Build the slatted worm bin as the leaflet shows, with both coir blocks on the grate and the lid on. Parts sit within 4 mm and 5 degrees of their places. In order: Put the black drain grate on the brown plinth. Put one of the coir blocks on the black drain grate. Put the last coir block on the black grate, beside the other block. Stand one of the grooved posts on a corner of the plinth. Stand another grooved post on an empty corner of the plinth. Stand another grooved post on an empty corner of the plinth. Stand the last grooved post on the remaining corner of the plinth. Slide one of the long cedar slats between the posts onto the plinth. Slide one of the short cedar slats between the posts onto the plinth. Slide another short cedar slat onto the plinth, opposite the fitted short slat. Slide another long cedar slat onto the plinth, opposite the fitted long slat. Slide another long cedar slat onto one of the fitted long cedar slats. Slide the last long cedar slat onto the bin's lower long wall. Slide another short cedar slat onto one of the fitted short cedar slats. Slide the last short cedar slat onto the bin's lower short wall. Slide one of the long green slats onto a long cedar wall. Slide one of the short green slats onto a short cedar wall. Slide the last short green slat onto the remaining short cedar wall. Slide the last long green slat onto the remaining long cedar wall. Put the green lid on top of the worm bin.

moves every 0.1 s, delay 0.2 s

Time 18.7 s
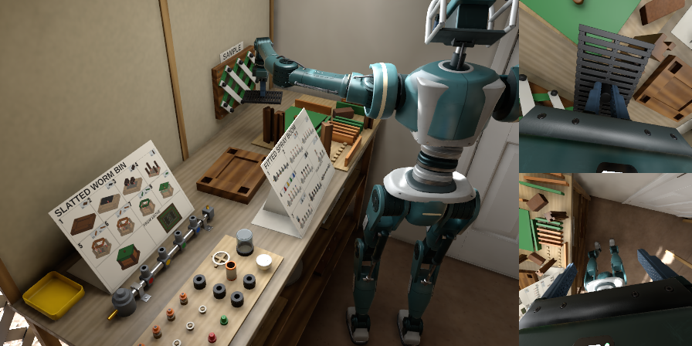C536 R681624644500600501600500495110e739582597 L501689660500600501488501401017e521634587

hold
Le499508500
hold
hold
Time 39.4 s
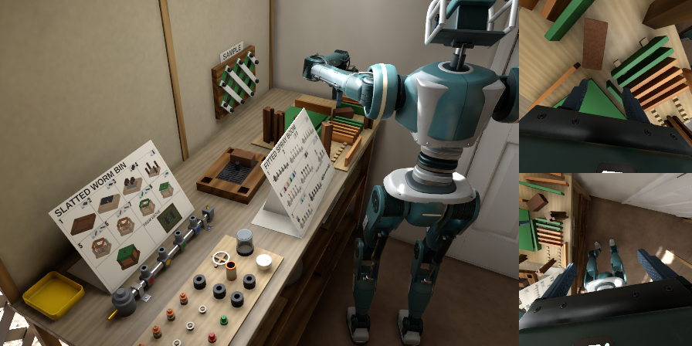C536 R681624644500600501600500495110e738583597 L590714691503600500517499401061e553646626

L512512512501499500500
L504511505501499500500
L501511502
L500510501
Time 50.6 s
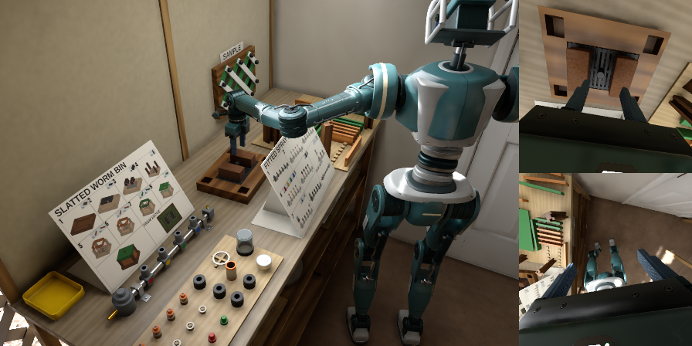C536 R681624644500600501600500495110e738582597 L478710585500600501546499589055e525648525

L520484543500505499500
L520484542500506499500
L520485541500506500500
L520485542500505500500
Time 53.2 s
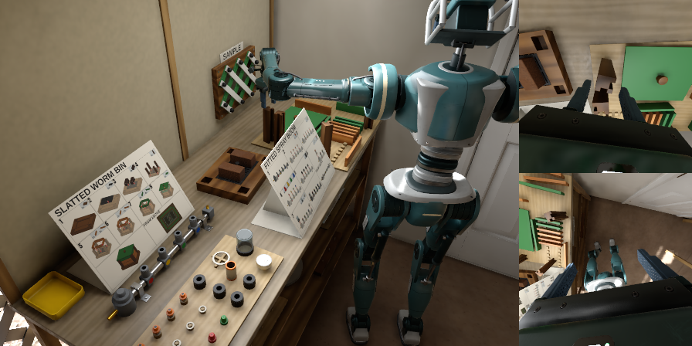C536 R681624644500600501600500495110e738583597 L507695646501600500569499572052e516639572

L500520499
L500525500
L500525501
L500523500
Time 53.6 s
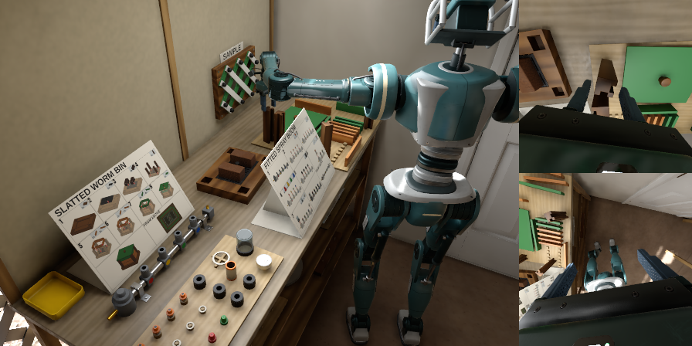C536 R681624644500600501600500495110e738583597 L507700646501600500569500572052e516640572

L500516499
L500508500
L500503500
hold
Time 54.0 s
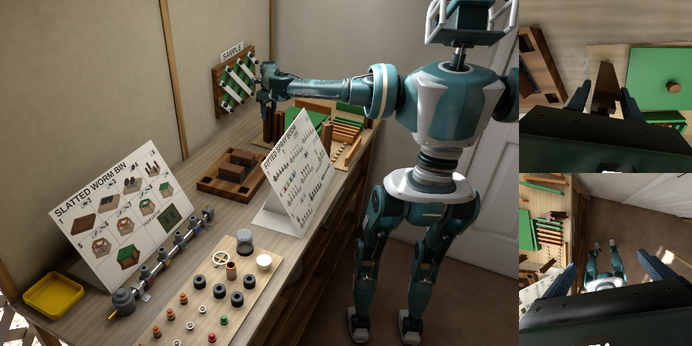C536 R681624644500600501600500495110e738583597 L507709646501600500569500572052e517641573

hold
L499500500500500500460
L500500500500500500460
L500500500500500500460
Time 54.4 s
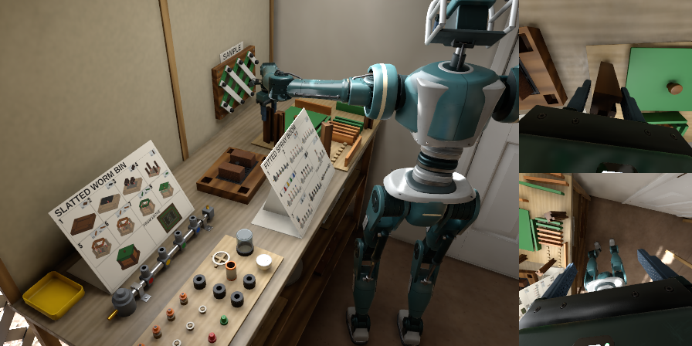C536 R681624644500600501600500495110e738583597 L507710646501600500569499572051e517641573

L500500500500500500462
hold
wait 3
L500493500
L499486498
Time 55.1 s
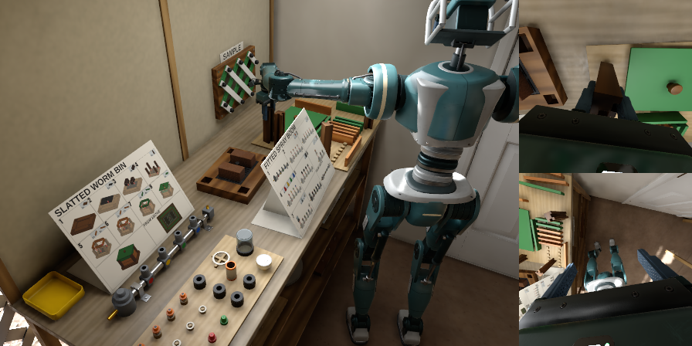C536 R681624644500600501600500495110e738583597 L507710646501600500569499572036e517641573

L495481493500499500500
L489480485500498500500
L482482475500497500500
L476483468500496500500
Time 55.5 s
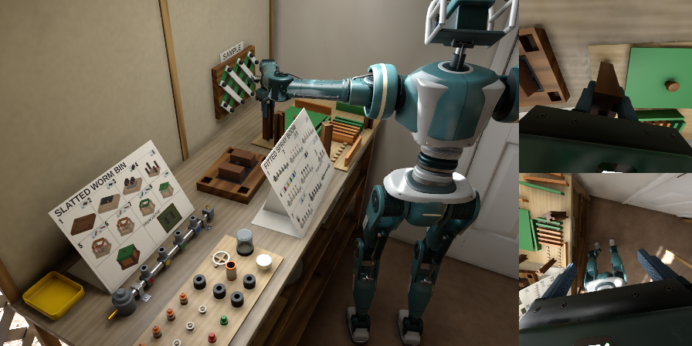C536 R681624644500600501600500495110e738583597 L506705645501600500568499573036e516640571

L473484464500495500500
L472484463500495500500
L473484463500496500500
L473484463500496500500e503502474
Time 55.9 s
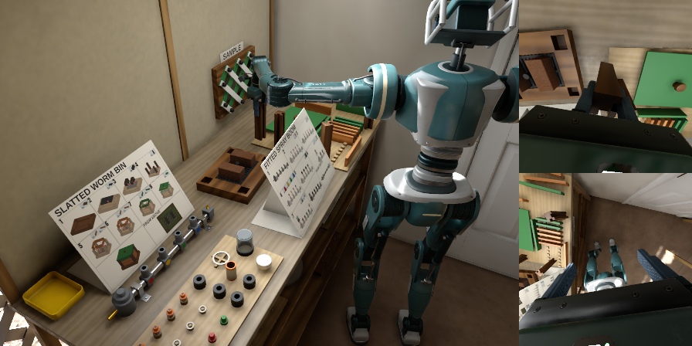C536 R681624644500600501600500495110e738583597 L497698632501600500564499577036e516640559

L472485462499495500500e504504477
L472485462500495500500
L473488463500496500500
L473493464499496500500
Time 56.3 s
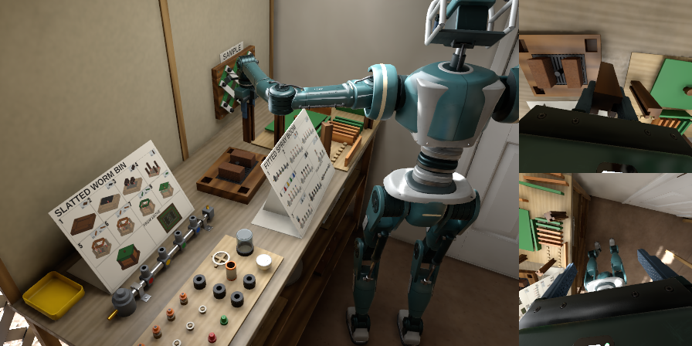C536 R681624644500600501600500495110e738583597 L485691615501600500559499581036e517641547

L472496463499495500500
L471499461500495500500e504503487
L472500461500495501500
L471500460500495501500
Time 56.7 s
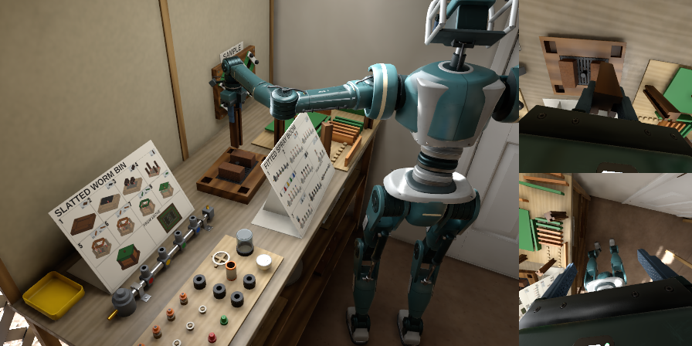C536 R681624644500600501600500495110e738583597 L473687599501600500553499585036e518640540

L471499461500495500500
L471500461500495500500
L471501462499495501500
L473501463499496501500e498499507
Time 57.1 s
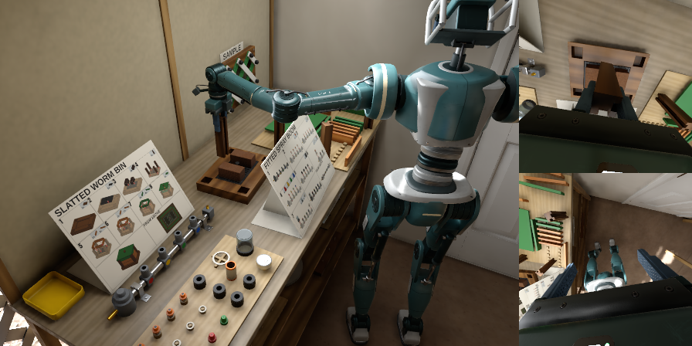C536 R681624644500600501600500495110e738583597 L460687581501600501546499589036e519640536

L479504472500497501500e497501508
L486508482500498500500e498502509
L492513490e499504508
L496517495500499501500
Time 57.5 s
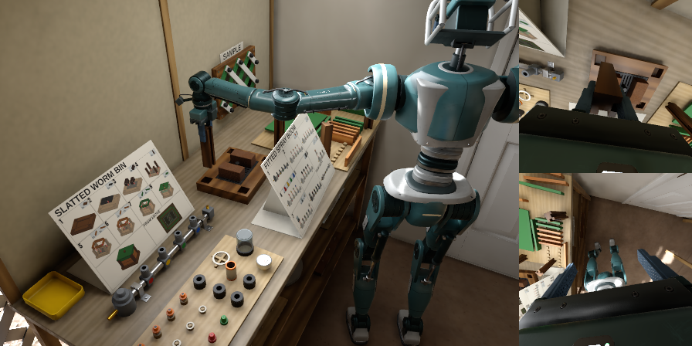C536 R681624644500600501600500495110e738583597 L449688566501600501541499591036e519640539

L498517498500499501500
L499515499
L500511501
L500508501
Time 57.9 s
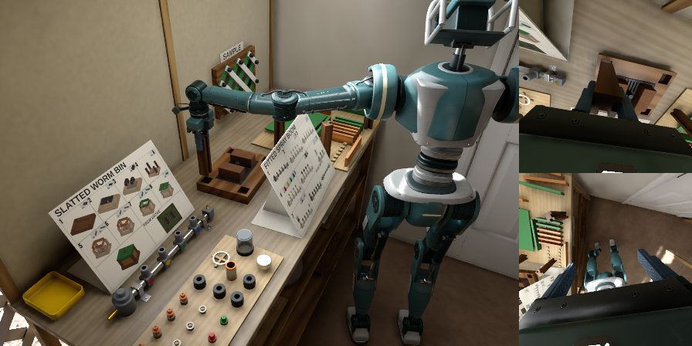C536 R681624644500600501600500495110e738583597 L446695563500600501539499592036e518642540

L500505500
hold
L500501501
hold
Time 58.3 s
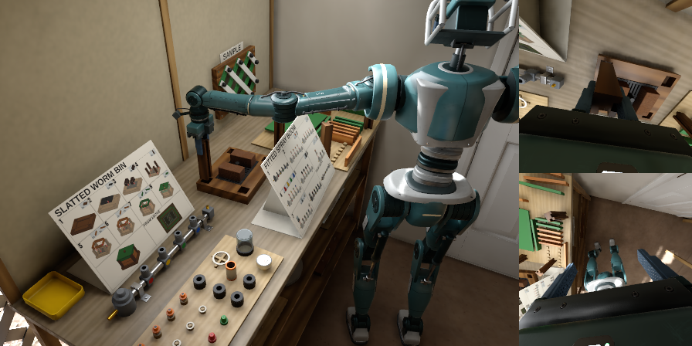C536 R681624644500600501600500495110e738583597 L446699563500600501539499592036e518643541

hold
hold
L500500500
L500503500
L500505501500500499500
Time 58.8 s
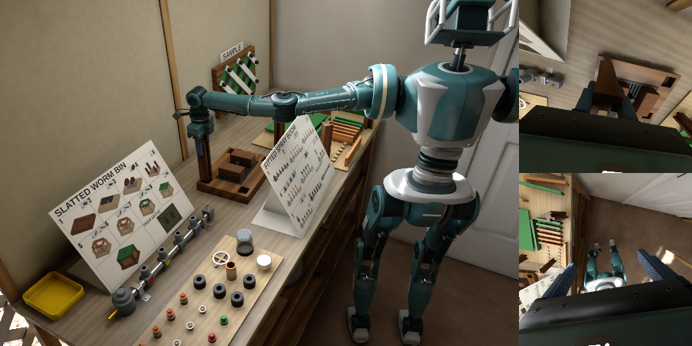C536 R681624644500600501600500495110e738583597 L446699563500600501539499592036e518643541

L500505501
L500504500
L500504499
L501505499
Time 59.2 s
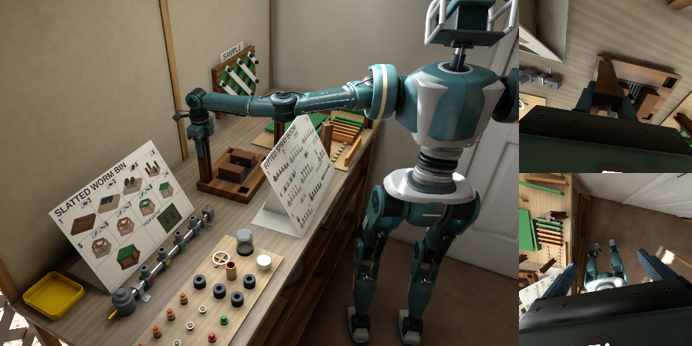C536 R680624644500600501600500495110e738583597 L446702563501600501539499592036e518644542

L501505500
L500504501
L500504500
L500504500
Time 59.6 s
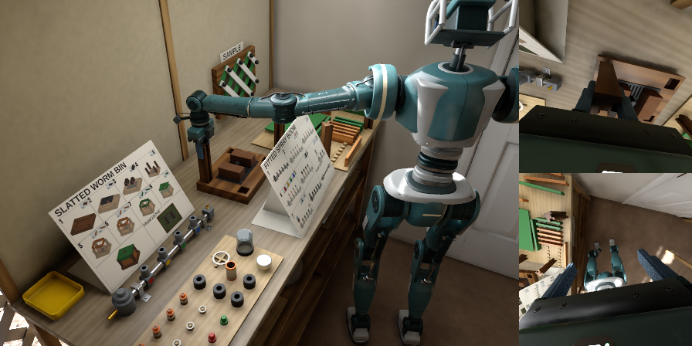C536 R681624644500600501600500495110e738583597 L446704563501600501539499592036e518645542

L500504501
L500505501
L501505500
L501504500
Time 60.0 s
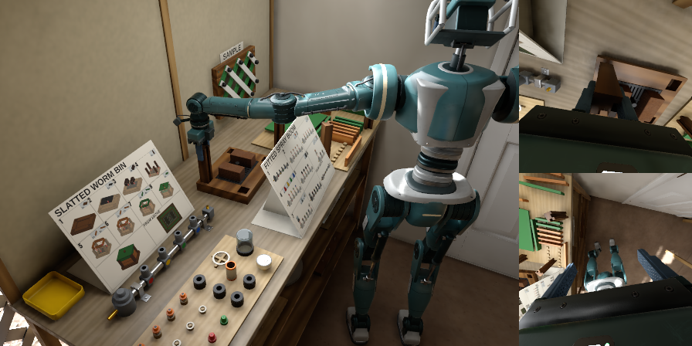C536 R681624644500600501600500495110e738583597 L446706563501600500539499592036e518645543

L500504500
L500504501
L500505501
L500504501
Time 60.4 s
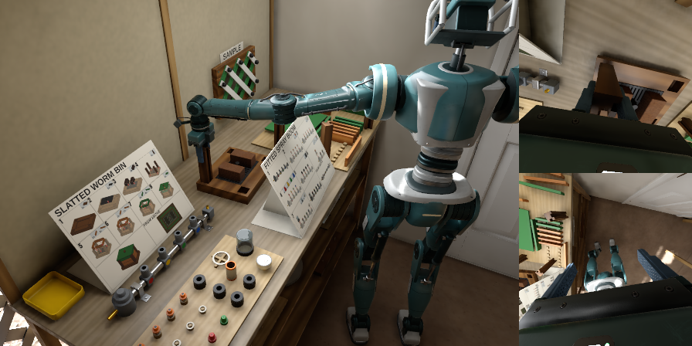C536 R681624644500600501600500495110e738583597 L446708563501600501539499592036e518646543

L501504500
L501504500
hold
hold
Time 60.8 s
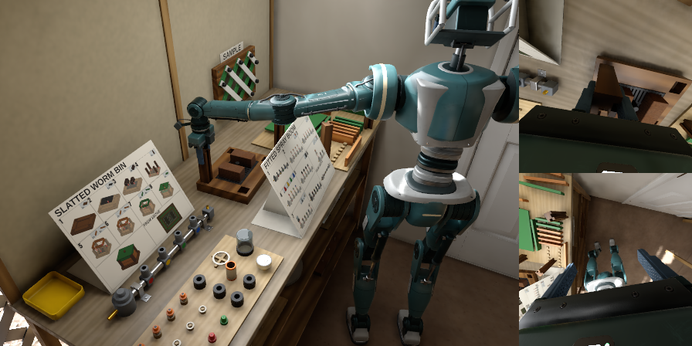C536 R681624644500600501600500495110e738583597 L446710563501600500539499592036e518647543

hold
L500500500
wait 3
L500501500500500500512
hold
hold
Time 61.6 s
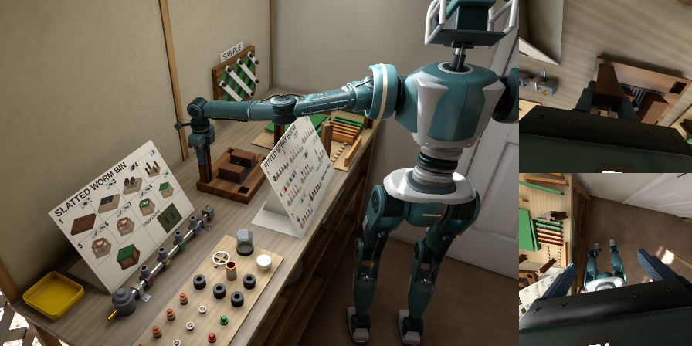C536 R681624644500600501600500495110e738583597 L446710563501600501539499592036e518647543

hold
L500498500
L500489500
L501478500
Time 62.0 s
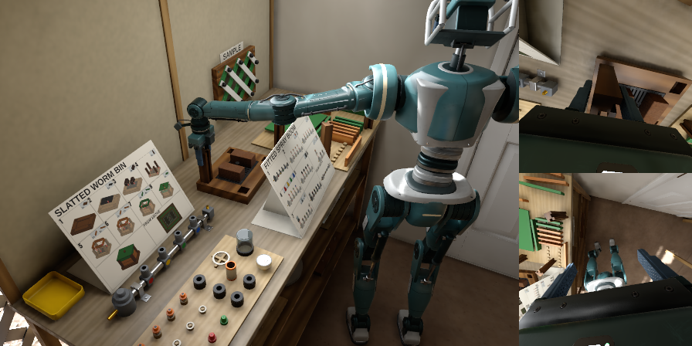C536 R681624644500600501600500495110e738583597 L446710563501600501539499592048e518647543

L502469500
L503465502
L507472507
L513483513
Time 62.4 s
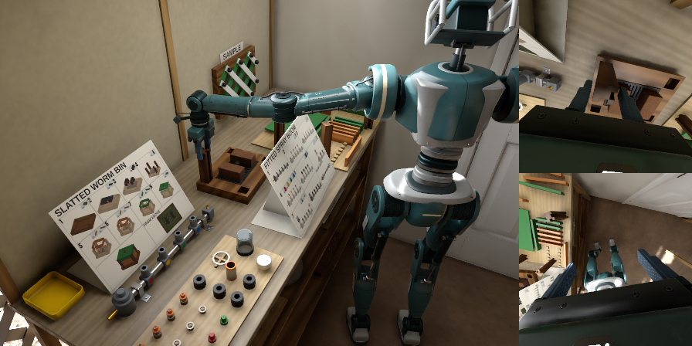C536 R681624644500600501600500495110e738583597 L447701563501600501539499592048e518643541

L523491523500501500500e506502483
L532495531500501500504
L535496535
L537497536500501499500
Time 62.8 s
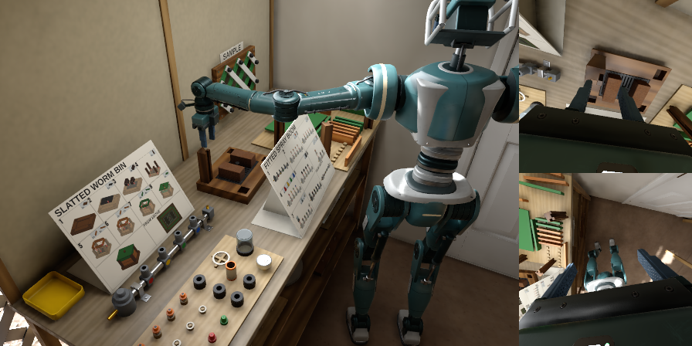C536 R681624644500600501600500495110e738583597 L453692569501600500540499592048e520641536

L537497537
L537497537e500502501
L537497537500501500500e498502505
L537497537e497503509
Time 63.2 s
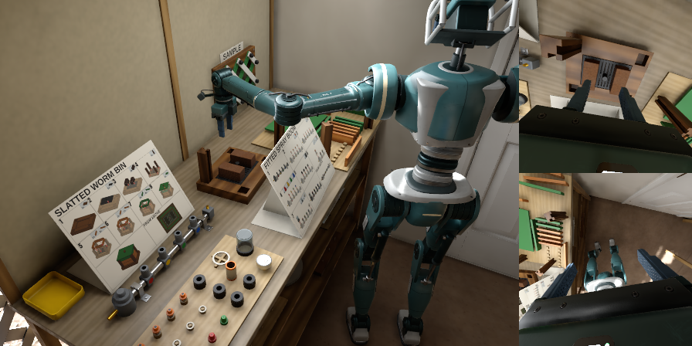C536 R681624644500600501600500495110e738583597 L468691585500600500541500591052e521641532

L537497537500501499500
L536497537501501499500
L537497536
L537497537500501500500
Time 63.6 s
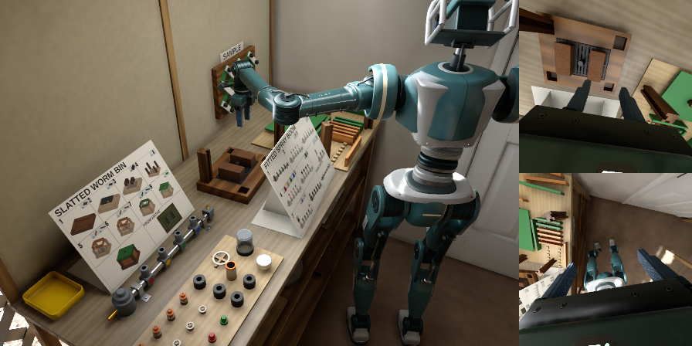C536 R681624644500600501600500495110e738583597 L484689601500600500542500591052e520641535

L536497536500502500500
L537497537
L537497537500501499500
L535497535500501499500
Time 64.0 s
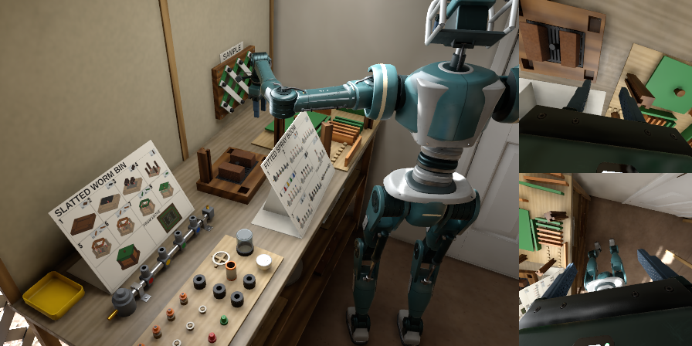C536 R681624644500600501600500495110e738583597 L500688617500600500544500590052e517640544

L530500530
L524504523500501500500
L514507514
L506508507
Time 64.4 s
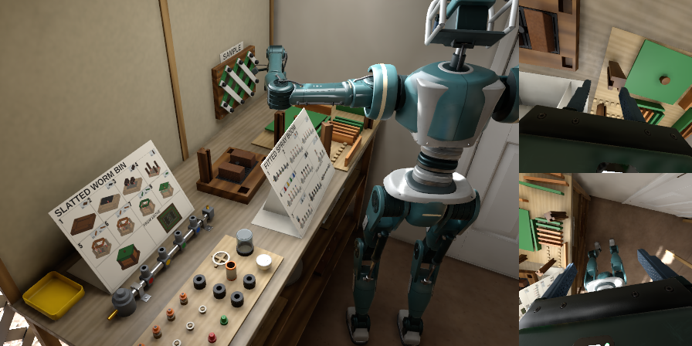C536 R681624644500600501600500495110e738583597 L515687632501600500545500589052e516639557

L502509502
L500510500
L500509500
L500508500
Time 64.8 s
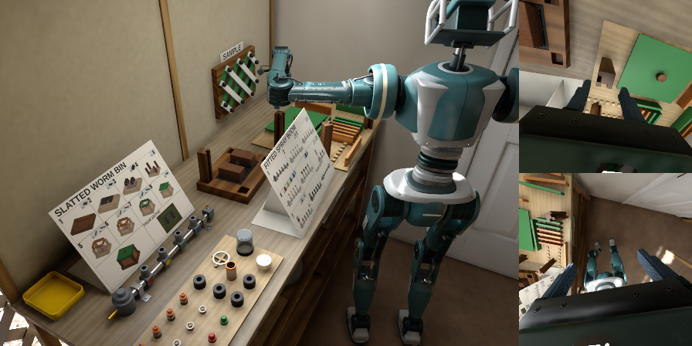C536 R681624644500600501600500495110e738583597 L519691636501600500545500589052e516639561

L500506500
L500503500
L500501500
hold
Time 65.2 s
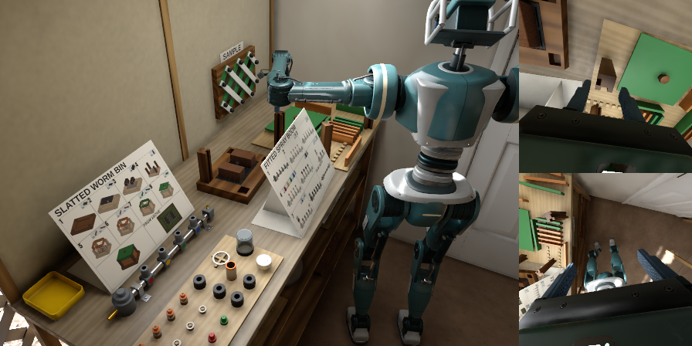C536 R681624644500600501600500495110e738583597 L519694636501600500545500589052e516639561

hold
L500506500
L500512500
L499519500501499500500
L500525500
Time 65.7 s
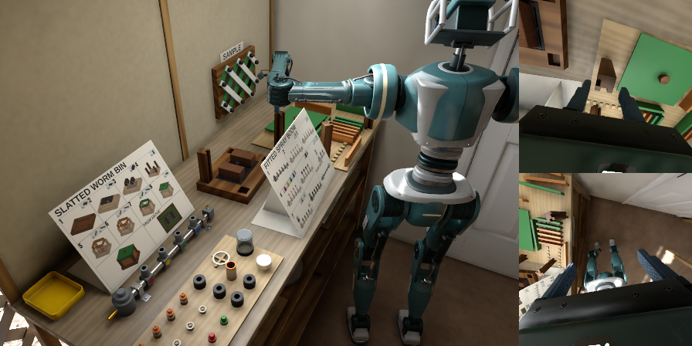C536 R681624644500600501600500495110e738583597 L519695636501600500545500589052e516639561

L500526500500500500500
L500523500
L500516500
L500508500
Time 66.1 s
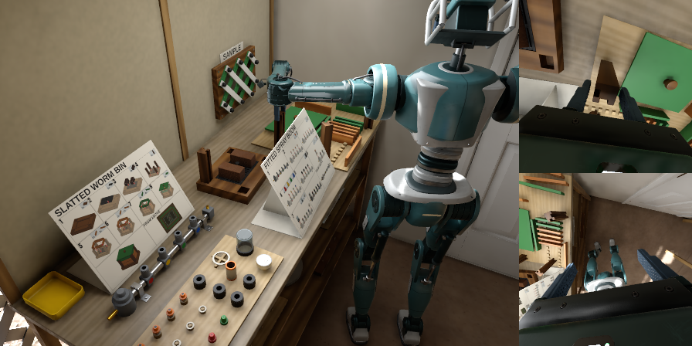C536 R681624644500600501600500495110e738583597 L519705636501600500545499590052e516640562

L500503500
hold
hold
L500500500500500500460
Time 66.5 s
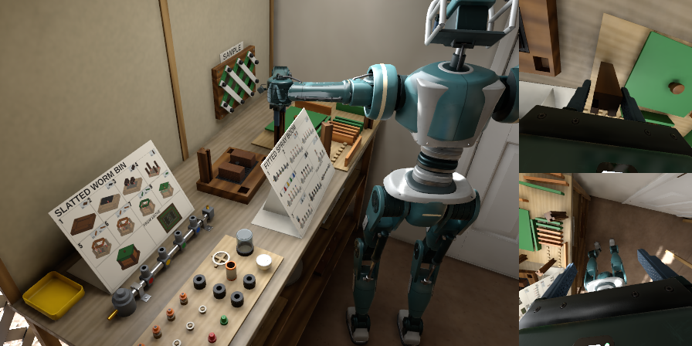C536 R681624644500600501600500495110e738583597 L519710636501600500545500589052e516640563

L500500500500500500460
L500500500500500500460
L500500500500500500462
hold
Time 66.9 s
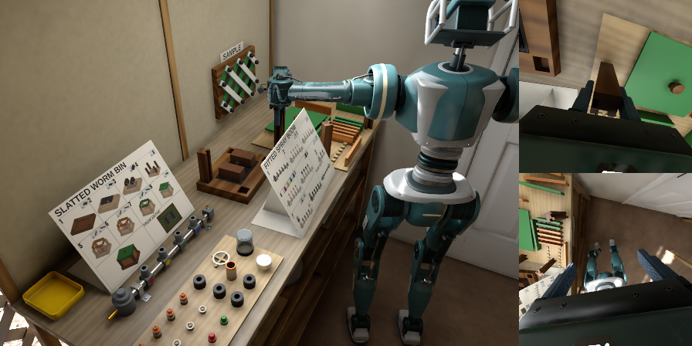C536 R681624644500600501600500495110e738583597 L519710636501600500545500589038e516640563

hold
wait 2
L500493500
L498486499
L492483496
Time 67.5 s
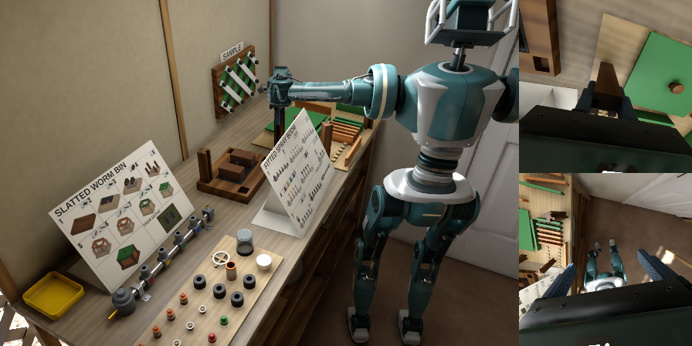C536 R681624644500600501600500495110e738583597 L519710636501600500545500589036e516640563

L483483492e499502489
L470484487500499500500e500503485
L459487482500498500500e500501483
L454488479500498500500e500499484
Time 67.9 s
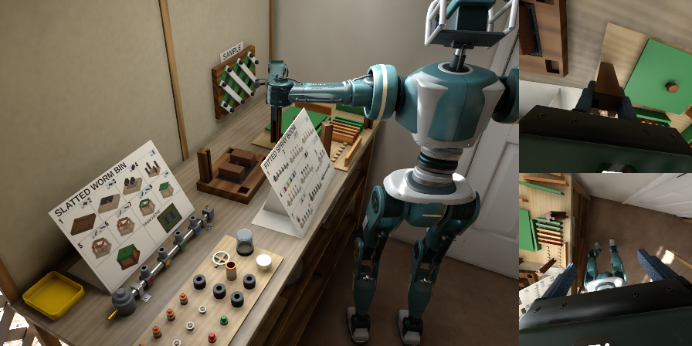C536 R681624644500600501600500494110e738583596 L514703634501600500545499589036e516640560

L453488479500498500500e500499488
L454489480e500499493
L453489479500499501500e499500496
L454489479500498501500e500500500
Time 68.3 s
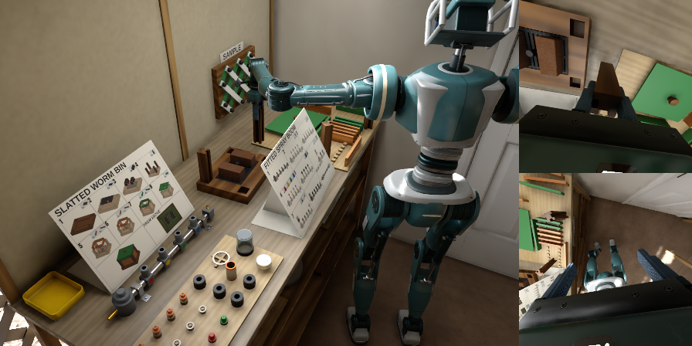C536 R680624643500600501600500495110e738583596 L494697625502600501542499591036e516640553

L456490480e499500504
L464494484500499500500e499500507
L474500489e499501507
L485504494
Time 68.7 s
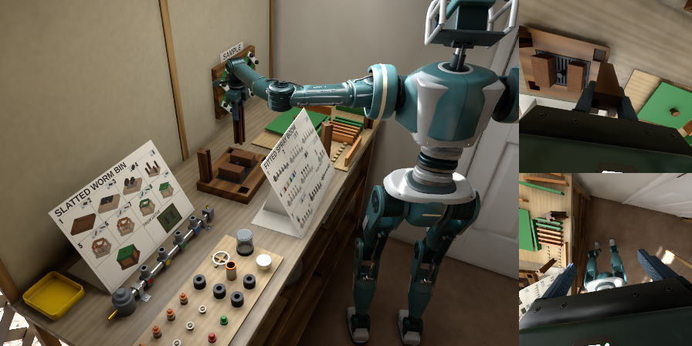C536 R681624644500600501600500495110e738583597 L474693616501600501540499592036e516640553

L492506498
L497508500
L500509500
L500509500
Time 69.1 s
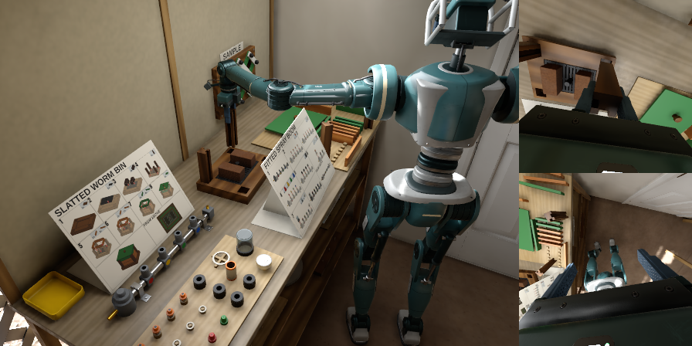C536 R681624644500600501600500495110e738583597 L468695613501600501540499592036e516640555

L500508500
L500505500
L500503500
hold
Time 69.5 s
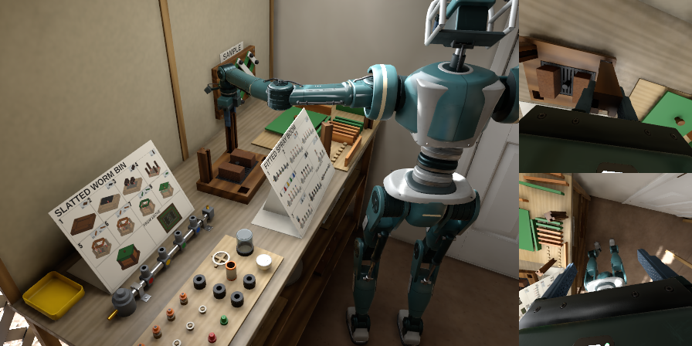C536 R681624644500600501600500495110e738583596 L468699613501600501540499592036e516640555

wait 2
L500500500
L500503500
L500505500
L500505500
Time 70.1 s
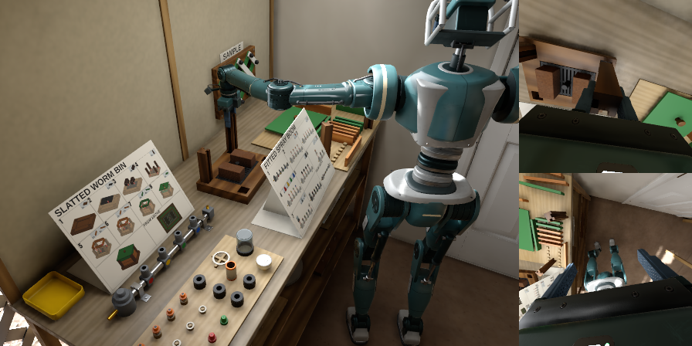C536 R681624644500600501600500495110e738583596 L468699613501600501540499592036e516640555

L500504500
L500504500
L500505500
L500505500
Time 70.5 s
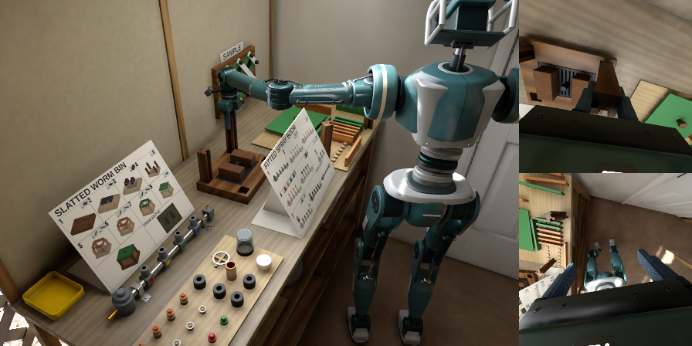C536 R681624644500600501600500495110e738583596 L468702613501600501540499592036e516640556

L501504500
L500504500
L500505500
L500505500
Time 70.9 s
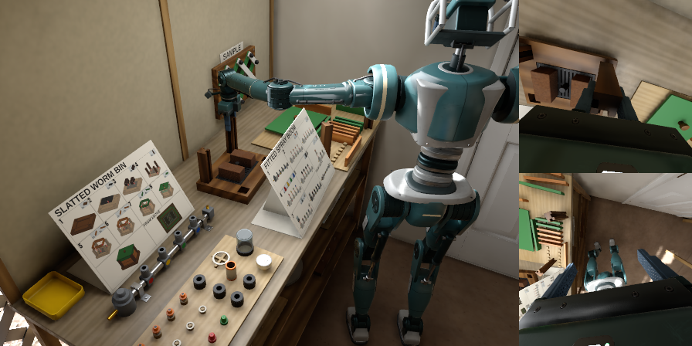C536 R681624644500600501600500495110e738583596 L468704613501600500540499592036e516640556

L501504500
L501504500
L500504500
L500504500
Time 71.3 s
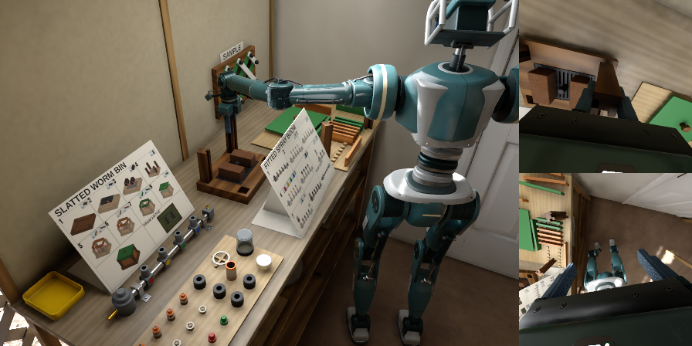C536 R681624644500600501600500495110e738583596 L468706613501600501540499592036e516640556

L500505500
L500505500
L500504500
L501504500
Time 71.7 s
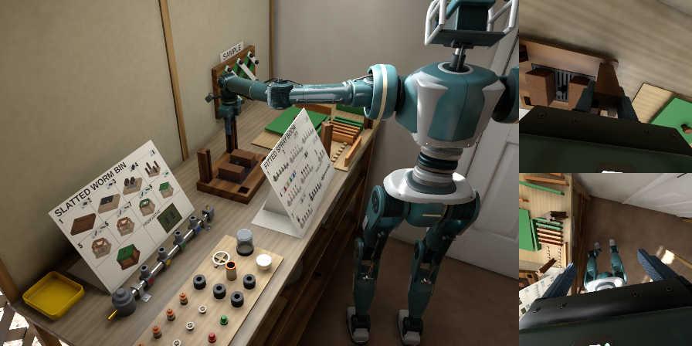C536 R681624644500600501600500495110e738583596 L468708613501600501540499592036e516640557

L500503500
L500502500
hold
hold
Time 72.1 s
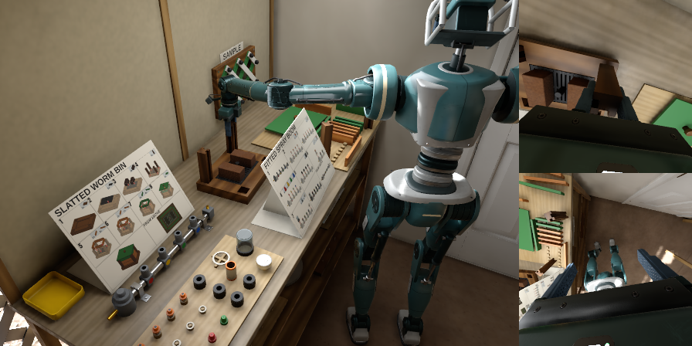C536 R681624644500600501600500495110e738583596 L468710613501600501540499592036e516640557

L499500500
hold
L500500500
hold
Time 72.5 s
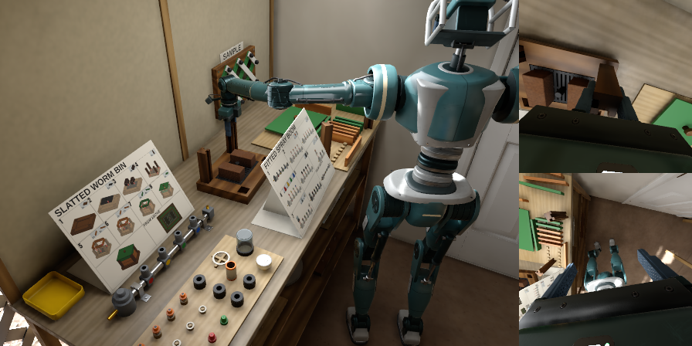C536 R681624644500600501600500495110e738583597 L468710613501600501540499592036e516640557

L500501500500500500512
hold
hold
hold
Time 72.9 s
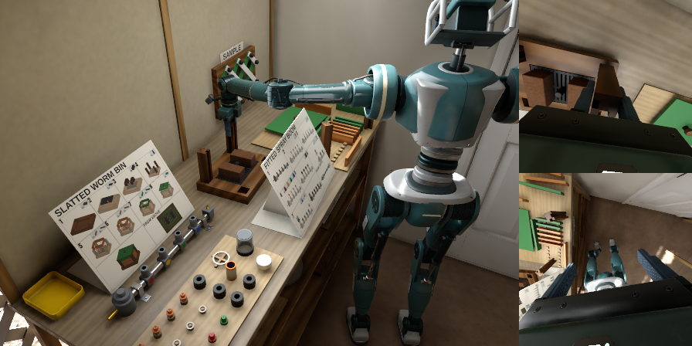C536 R681624644500600501600500495110e738583596 L468710613501600501540499592043e516640557

L500499500
L500492500
L501482500
L501472500
L501466500
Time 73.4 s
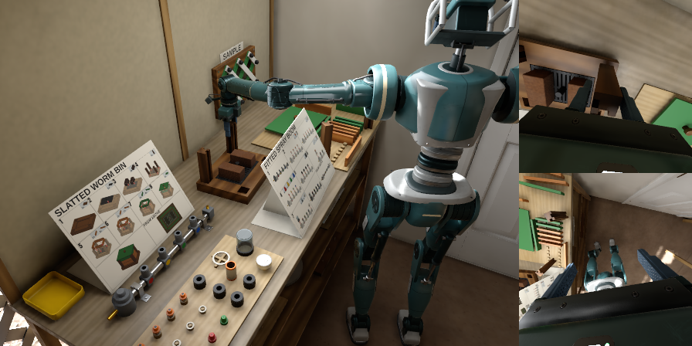C536 R681624644500600501600500495110e738583596 L468709613501600501540499592048e516640557

L506470501500501500500
L514479504500503500500
L526489507499506499500
L539494509499509498504
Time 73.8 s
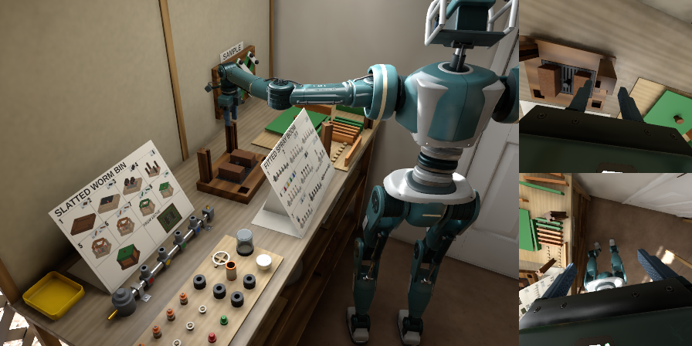C536 R681624644500600501600500495110e738583597 L469696613501600501540499591048e516639554

L546496510499511497500e500502490
L549496509498512497500e501503493
L551497508498513498500
L551497506498512498500
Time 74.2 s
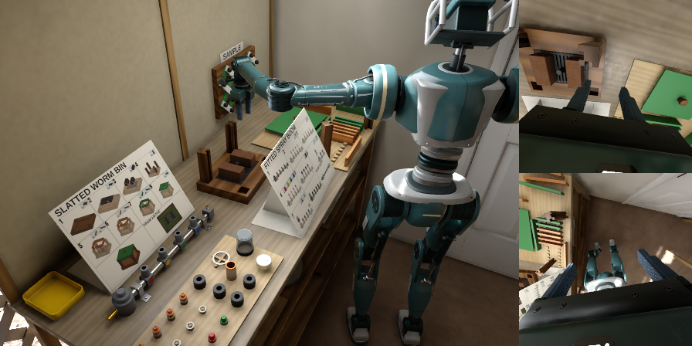C536 R681624644500600501600500495110e738583597 L485692617503600499552499586052e516639550

L551497504498512497500
L551497503498512497500
L551497501498513497500
L551497499498513497500e498503504
